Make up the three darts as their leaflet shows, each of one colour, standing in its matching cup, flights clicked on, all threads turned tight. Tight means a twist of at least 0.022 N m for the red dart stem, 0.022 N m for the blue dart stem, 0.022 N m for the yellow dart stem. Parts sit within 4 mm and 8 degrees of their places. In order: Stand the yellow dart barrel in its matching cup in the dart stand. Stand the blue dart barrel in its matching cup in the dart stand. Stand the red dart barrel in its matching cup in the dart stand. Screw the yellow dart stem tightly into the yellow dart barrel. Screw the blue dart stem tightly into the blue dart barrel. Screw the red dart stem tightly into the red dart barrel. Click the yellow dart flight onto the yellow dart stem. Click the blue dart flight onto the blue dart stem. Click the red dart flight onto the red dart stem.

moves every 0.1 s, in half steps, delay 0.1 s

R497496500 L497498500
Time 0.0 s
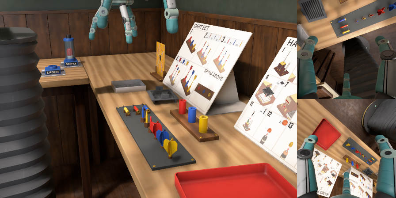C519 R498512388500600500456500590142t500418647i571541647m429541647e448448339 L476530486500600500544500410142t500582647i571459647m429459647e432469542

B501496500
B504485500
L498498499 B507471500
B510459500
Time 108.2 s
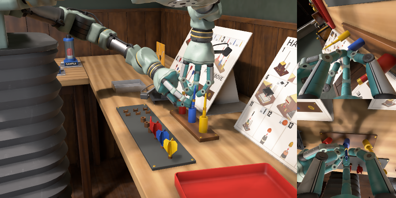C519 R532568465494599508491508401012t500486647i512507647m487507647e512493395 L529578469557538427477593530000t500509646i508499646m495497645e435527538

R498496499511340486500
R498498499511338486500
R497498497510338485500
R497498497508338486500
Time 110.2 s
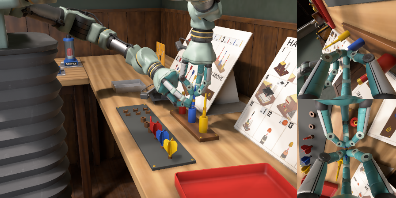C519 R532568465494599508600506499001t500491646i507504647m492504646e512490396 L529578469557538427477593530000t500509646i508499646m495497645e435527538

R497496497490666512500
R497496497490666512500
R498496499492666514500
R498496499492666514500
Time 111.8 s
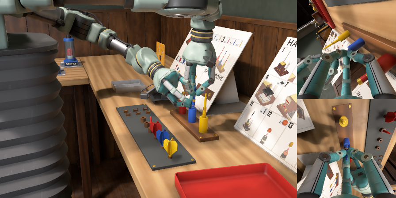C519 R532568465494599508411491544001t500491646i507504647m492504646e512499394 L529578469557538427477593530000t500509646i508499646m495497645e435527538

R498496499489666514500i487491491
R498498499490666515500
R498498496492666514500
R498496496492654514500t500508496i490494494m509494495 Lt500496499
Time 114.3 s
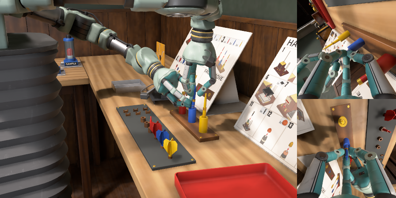C519 R532568465494599508404492526013t500486647i513507646m488507647e512498395 L529578469557538427477593530000t500509647i508498646m495497645e435527538

R498498496510340488500
R498498496508338486500
R498498499508338486500
R498496499511338486500
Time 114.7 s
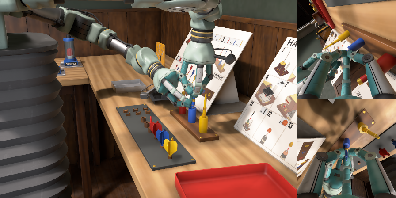C519 R532568465494599508417499444013t500486647i513507646m488507647e512495395 L529578469557538427477593530000t500509647i508498646m495497645e435527538

R498496499510338488500
R497498497510338488500
R497498497510338488500 L502496491
R498498499511338486500
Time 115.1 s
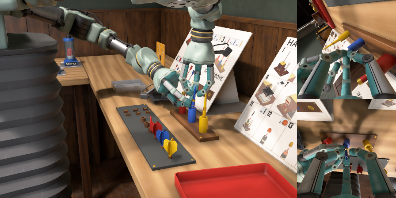C519 R532568465494599508490507401013t500486647i513507646m488507647e512493396 L529578469557538427477593530000t500509647i508498646m495497645e435527538

R500496497511338486500 L502498488
R500496497511338486500 L502498488
R498498496510340488500 Lt500497498
R497498497510340488500
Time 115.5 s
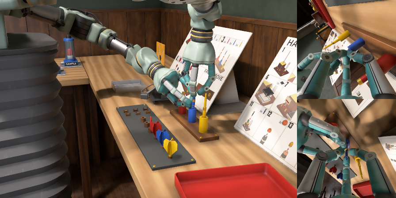C519 R532568465494599508570510429013t500486647i513507646m488507647e512491396 L529578469557538427477593530000t500509647i508499646m496497645e435527537

R500498497510338488500t500504500i497498500m504498500
R500498497511338486500t500505500i496498500m504497500
R500498497510346488500t500505500m505497500
R500498497508386491500t500505500i496498500m505497500 Li496502498
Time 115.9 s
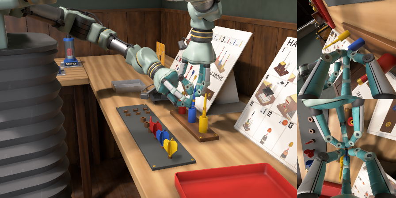C519 R532568465494599508599506509008t500489647i511506646m490506647e512490396 L529578469557538427477593530000t500509646i508499646m496498644e436527537

Rt500501500i496498500m501500499 Lm501500500
Rt500500499i496498500
Rt500504498i498499498m506497497
R498498496t500509496i494496496m511494495
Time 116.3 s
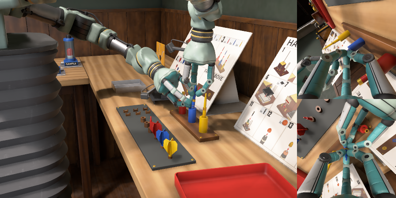C519 R532568465494599508584501555004t500490647i508505647m490505647e511490397 L529578469557538427477593530000t500509646i508499646m496498644e436527537

R498498496t500511495i492495494m513493493
R498498496500508500500m512493494
R500498497497550503500
R500498497494598508500m511492494
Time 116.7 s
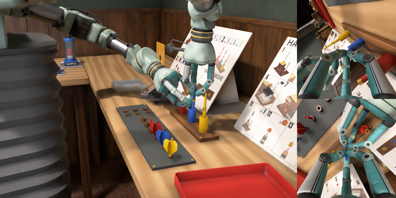C519 R532568465494599508584501554002t500491647i508504646m492505647e511490397 L529578469557538427477593530000t500509646i508499646m496498644e436527537

R500498497491636511500
R500498497490656512500i491495495m511492493
R498498496490662512500t500511495i489494494m513491492
R498498496492664514500t500512494i488493493m514490491
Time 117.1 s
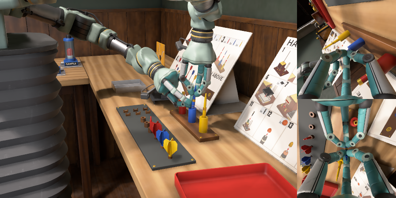C519 R532568465494599508600506498001t500491647i508504646m492505647e512490397 L529578469557538427477593530000t500509646i508499646m496498644e436527537

R498498496492666514500i487493492m515490490
R500498497492666514500
R498498499490666512500m514490490
R498498499490666512500
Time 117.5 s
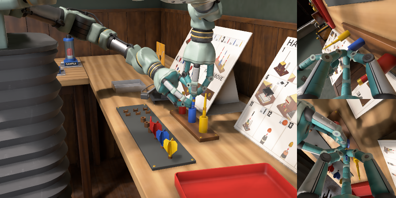C519 R532568465494599508552510415001t500492647i507504646m492505647e512492396 L529578469557538427477593530000t500509646i508499646m496498644e436527537

R497498497490666512500
R498498496492666514500 Lt500497498
R498498496492666514500
R500498497490666515500
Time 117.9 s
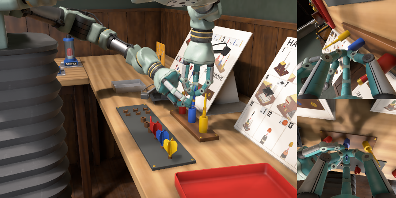C519 R532568465494599508476507403001t500492647i508504646m493505647e512493395 L529578469557538427477593530000t500509646i508499646m496498644e436527537

R498498499490666515500 Lt500497499i495502498
R498498499489666514500
R498496499489664514500m513489491
R498496496490664512500
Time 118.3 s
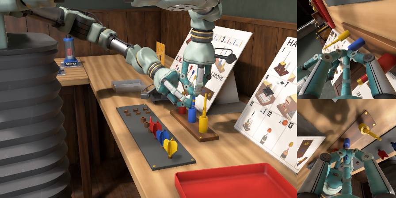C519 R532568465494599508409498458001t500492647i508503646m493505647e512495395 L529578469557538427477593530000t500510646i508499646m496498644e436527537

R500498497490666512500i485496492m511487492
R498498496490666512500
R498498496492666514500t500511494i485499492m508486492
R498498496492666514500t500509495i487501494m505487494
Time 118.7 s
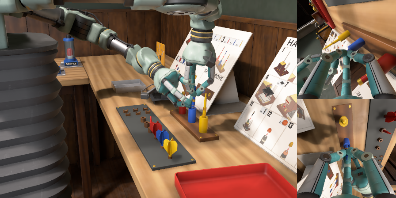C519 R532568465494600508411491544001t500492647i510501646m495506647e512497395 L529578469557538427477593530000t500510646i508499646m496498644e436527537

R498498496490666515500i487502494
R497496497490666515500t501509495i488503495e498530509
R497496497490666515500t501509495i487504495
R498496499490656512500t501507497i493500497m506493496
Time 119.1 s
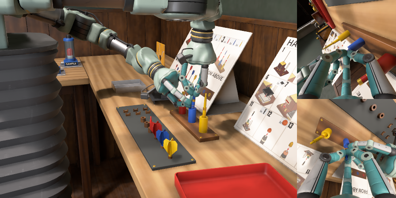C519 R532568465494599508479491597001t500492647i509500645m495508647e512501394 L529578469557538427477593530000t500510646i508499646m495498644e436527537

R500496497494602508500t500502499i497501499m501496499
R500498497497540503500t500499500i502501500m498499500
R500498497500502500500t500497500i503502500m496499500
Rt500497499i504503500m495500500
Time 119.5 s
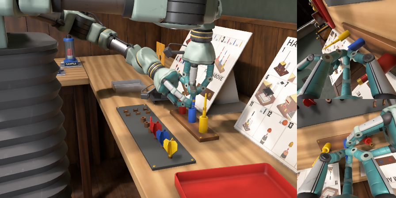C519 R532568465494599508541495591003t500491647i509499645m497510647e512504394 L529578469557538427477593530000t500510646i508499647m495498644e436527537

R500498497501494498500t500496500i504503501m495501500
Rt500495500i504505501m493501500
Rt500497500i501505501m494499500
Ri500504501 Li494502497
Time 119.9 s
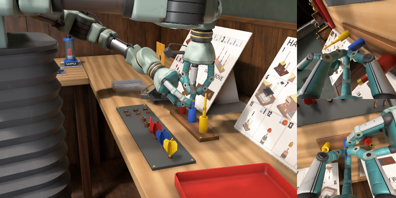C519 R532568465494599508538495592011t500486647i513503646m491510647e512504394 L529578469557538427477593530000t500510646i508499647m496498644e436527537

R498494496 L499496492i495502497
R499474494 L490490502t500498499i497501498m498498501
R499452492500496500500i500501500m500499500 L479480517t500501499i501499499m494496502
R490442490501474498500 L467464538t500503500i504497500m492494502
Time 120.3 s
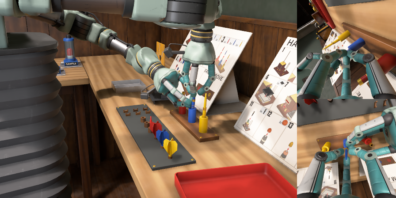C519 R533567465494599508538495592015t500485647i514507647m487508647e512502393 L529578469557538427477593530000t500510646i508499646m494497645e435526538

R476450486502446494500 L455450559500500500500t500497500i497501500m499499501
R457466481503408493500 L444444586t500497501i497501501m501500501
R445482476503380490500 L439444608t500496500i496501500m502501500
R436492474504362488500 L442454620t500495500i496501500m502502501
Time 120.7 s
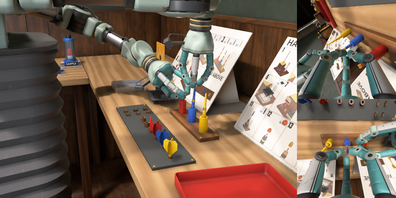C519 R530560463495600508516493599015t500485647i513508646m487508647e512498391 L523572476557538427477593530003t500509647i508498647m491494646e430522545

R434498473504354488500 L449462615m503502500
R433498472504350488500 L459474596i497502499m503502500
R431498471503348490500 L471480571t500497498i496503497m502501498
R433498472503348490500 L483488543t500495497i493505496m505503497
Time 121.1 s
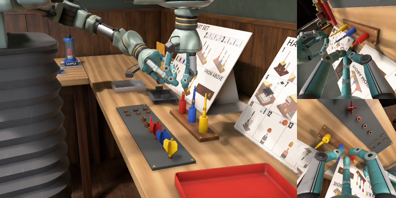C519 R520560459496600506443492582015t500485647i513508646m487508647e513494386 L515566495557538427477593530000t500507648i507497648m492495647e418516555

R434500473502348491500 L491492521i493505496
R439504474502348491500
R443510475502348491500
R448516479501348493500 Li494504496
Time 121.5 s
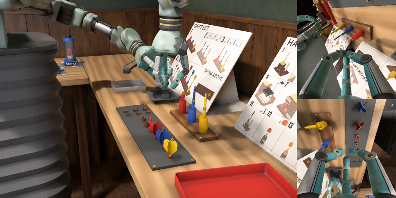C519 R510560455497600505401496514015t500485647i513508646m487508647e513490383 L513565500557538427477593530000t500507647i507497648m493496646e415515557

R454522481501348493500
R460530483498348493500
R467536487499348494500 Lm504503498
R475542490499348494500
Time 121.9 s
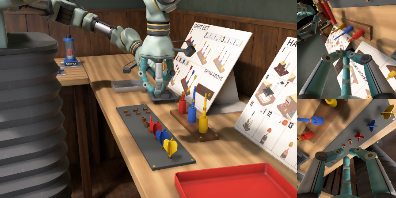C519 R503563452498600503423500437015t500485647i513508646m487508647e513487382 L513565500557538427477593530000t500507647i507497647m493496646e415515557

R482548491498350496500 Lt500496498
R488552493498358496500 Li494503497
R493550497500372497500e499500527
R497542497498398499500e500506523 Li495503497
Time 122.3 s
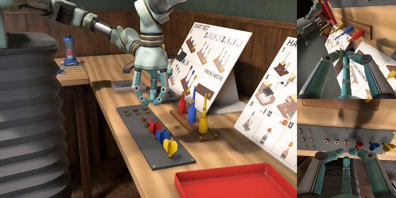C519 R500571451499600501492500400015t500485647i513508646m487508647e512487385 L513565500557538427477593530000t500507647i507497647m493496647e415515557

R497530497498424499500e499504520 Lt500497497
R497518497500454500500e500506510
hold
hold
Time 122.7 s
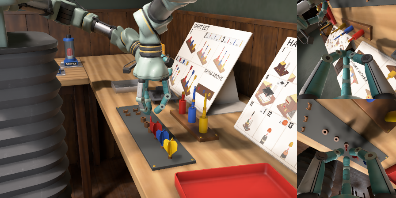C519 R500577451500600500539500408015t500485647i513508646m487508647e512487388 L513565500557538427477593530000t500508647i507497647m493496647e415515557

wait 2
Li495502497
R498500499
R498518499
R499536502500500497500
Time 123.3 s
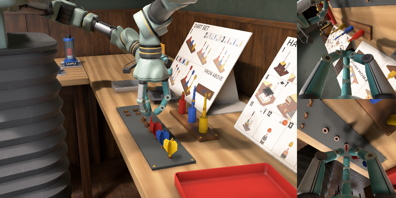C519 R500577450500600500543500410015t500485647i513508646m487508647e512487388 L513565500557538427477593530000t500508646i507497647m493496646e415515557

R497546500
R500544500
R498530499
hold
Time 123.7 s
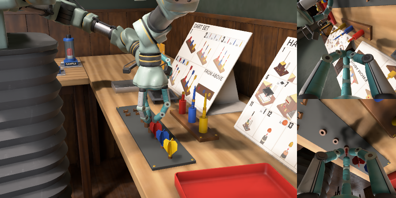C519 R500583451500600500543499410015t500485647i513508646m487508647e512491390 L513565500557538427477593530000t500508646i507497647m493496646e415515557

hold
Rt500504500i497498500m504498500 Lt500497498
Rt500505500i496498500
Rt500505500i496498500m504497500
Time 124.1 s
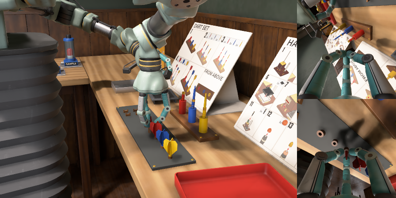C519 R500586451501600500543499410013t500485647i513507646m487507647e512493390 L513565500557538427477593530000t500508646i507497647m493496646e415515557

Rt500505500i496498500m505497500
Rt500505500i496498500
Rt500501500i495497500m501500500
Rt500503498i495497497m506497497
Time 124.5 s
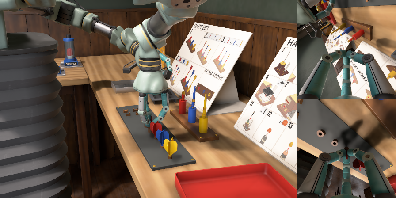C519 R500586451501600500543499410003t500491647i509505647m491505648e512493390 L513565500557538427477593530000t500508646i507497647m493496646e415515557

Rt500507495i490494493m511494493
Rt500508495
hold
hold
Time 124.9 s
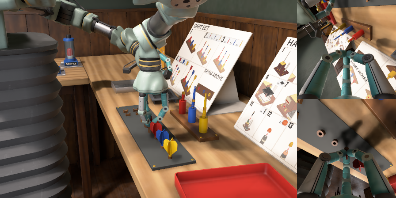C519 R500586451501600500543499410001t500492646i508504646m492504647e512493390 L513565500557538427477593530000t500508646i507497647m493496646e415515557

R498480499t500507497
R498458499500496500500
R498430499502478501500
R500410500502454501500 L500500497
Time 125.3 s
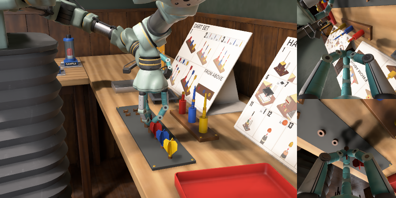C519 R500584451501600500543499410001t500492646i508504646m492504647e512492390 L513565500557538427477593530000t500508646i507497647m493496646e415515557

R507390508503422503500 L506514489
R519380521506398502500 L513530477
R544398548506384502500t500508496i490495494m511493493 L524544463
R566428574507380501500t500510495i488493493m513492492 L533550452
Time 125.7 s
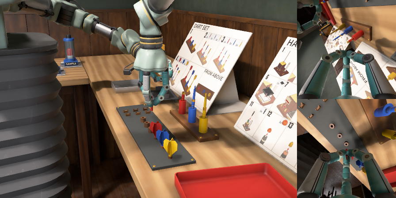C519 R501569452500600501570501429001t500492646i508504646m492504647e511480388 L514567499557538427477593530000t500508646i507497647m493496646e416517556

R583460595507380501500t500510494i488493492m513492491 L536548449i496501498
R593480608508384499500 L535542453
R595492609508388499500 L527530463
R591498607510392498500 L519520469
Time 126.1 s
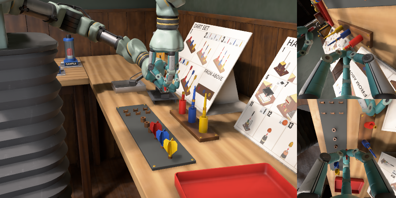C519 R512560465497600504599504485001t500492646i508504646m493504646e510476397 L519574492557538427477593530000t500508646i507497647m493496646e423523550

R577506590510404498500 L514512476
R554518567510420498500 L512506479
R531520538508444496500 L508504483
R513516518505468497500
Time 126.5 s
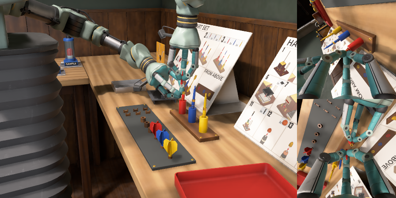C519 R525561481494600506593503537001t500492646i508504646m493504646e507482412 L523578488557538427477593530000t500508646i507497647m493496646e426526546

R505506504t500507497i492495496m509494495
Li495502497
Ri492495495
hold
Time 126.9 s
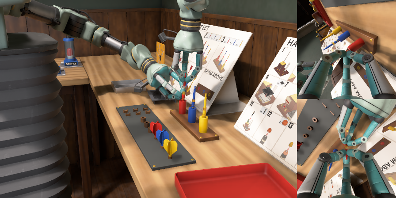C519 R527563483494600508587501550001t500492646i508504646m492504647e506485415 L523578487557537427477593530000t500508646i507497647m493497646e427526546

hold
R498500496501492498500
R497506497501482498500
R495510496501476498500
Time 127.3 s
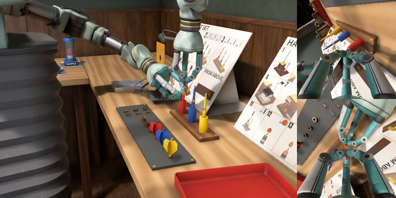C519 R527563483495600508586501550001t500492646i508504646m492504647e506485414 L523578487557537427477593530000t500508646i507497647m493497646e427526546

R495514496503476500500
R495516496503482500500
R497516497
R497514497
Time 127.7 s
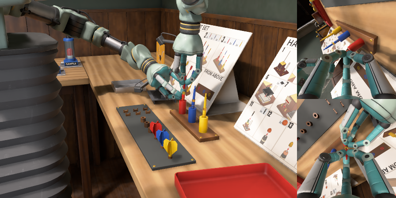C519 R527565483494600508580500561001t500492646i508504646m492504647e506486414 L523578487557537427477593530000t500508646i507497646m493497646e427526546

hold
hold
Rt500508496m511494493 Lm504502498
Rt500509495i490494494m512493492
Rt500510494i489494493m513493491
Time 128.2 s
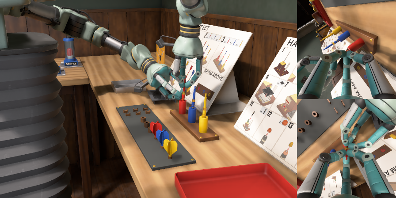C519 R527567483494599508578499562001t500492646i508504646m492504646e506487414 L523578487557537427477593530000t500508646i507497646m493497646e427526546

Ri488493493m514492491
R498500499499530502500
R498498499495578506500
R498498499492624509500
R497498497492650514500
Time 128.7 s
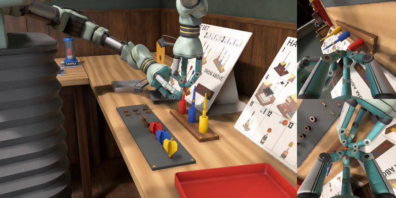C519 R527567483494599508590501544001t500492646i508504646m492504646e506487414 L523578488557538427477593530000t500508646i507497646m493497646e427526546

R498500496492660514500
R498500496492664514500
R498498496490666512500
R500498497490666512500
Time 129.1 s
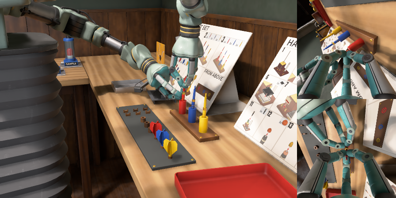C519 R527567483494599508587509451001t500492646i508504646m492504646e506488414 L523578487557537427477593530000t500508646i507497646m493497646e427526546

R500498497490666512500
R500500497492666514500
R498500496492666514500
R498498496492666514500
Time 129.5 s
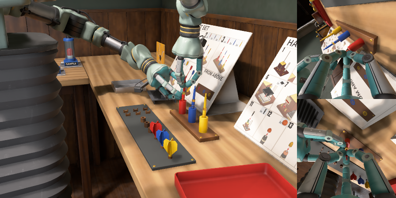C519 R527567483494600508527509404001t500492646i508504646m492504646e506488415 L523578487557537427477593530000t500508646i507497646m493497646e427526546

R498498496492666514500
R500498497492666514500e497498510
R500498497490666512500
R497498497490666512500
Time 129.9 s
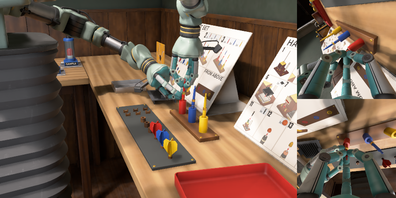C519 R527567483494599508442503419001t500492646i508504646m492504646e507488414 L523578487557537427477593530000t500508646i507497646m493497646e427526546

R497498497492666514500
R497498497492666514500 Lt500496499
R498498496492666514500 Li495502498
R498498496492666514500
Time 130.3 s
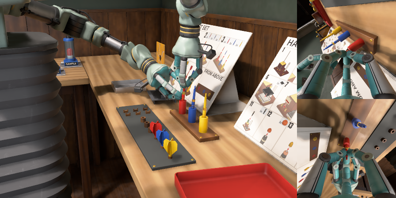C519 R527567483495599508400495495001t500492646i508504646m493504646e506487415 L523578487557537427477593530000t500508646i507497646m493497646e427526546

R497498497492664514500 Lt500496498
R497498497492664514500
R498498499492666514500
R498498499490666515500
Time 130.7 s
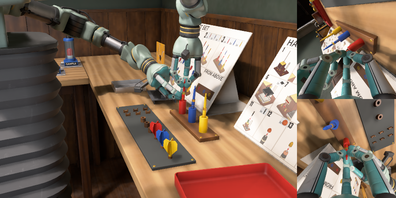C519 R527567483495600508434490574001t500492646i508504646m493504646e506486415 L523578487557537427477593530000t500508646i507497647m493497646e427526546

R497498497490666515500
R497498497492664514500t500510495i489493493m512493492
R497498497494626511500t500505498i494497497m506496497
R498498496496562505500t500499500i501500500m500501500
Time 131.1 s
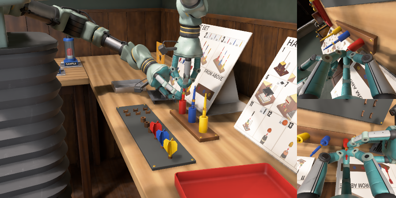C519 R527567483494600508525494597001t500491646i508504646m492504646e506487415 L523578487557538427477593530000t500508646i507497647m493497646e427526546

R498498496499514502500t500499500i502501500m499501500
R498498496500492500500t500497500i503502500m498501500
Rt500497500i503502500m497501500
hold
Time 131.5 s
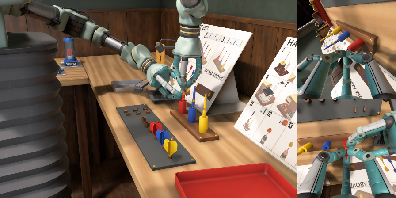C519 R527567483494600508531494595006t500489646i510505646m490505647e506487415 L523578487557537427477593530000t500508646i507497647m493496646e427526546

Ri501501500m498501500
Rt500499500m499501500
Rt500499500m499501500
Ri501501500m499501500
R498498499501490498500t500499500
R498498499504448495500 Lt500497498
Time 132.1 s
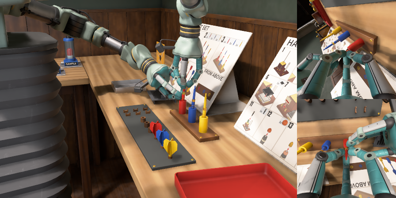C519 R527567483494600508529494595012t500486646i512507646m488506647e506487415 L523578487557537427477593530000t500508646i507497647m493496646e427526546

R498498499508400491500m500501500
R498498496509364489500
R498498496508346486500
R498498496508340486500
